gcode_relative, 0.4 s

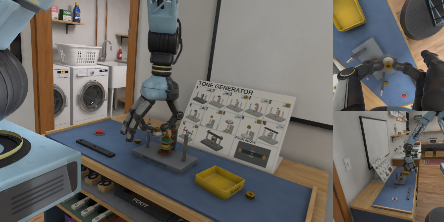R 528 -48 145, 0 -1 -100, -80 60 -1, 20, tips 0 -23 158, 30 94 176, 0 20 160, -30 98 176. Camera -99 -438 411, 84 48 -26, 52 -85 9

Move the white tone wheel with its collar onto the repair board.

G91 G1 X-44.0 Y-8.7 Z-70.1 A0.0 B-0.2 C0.5 S4.8
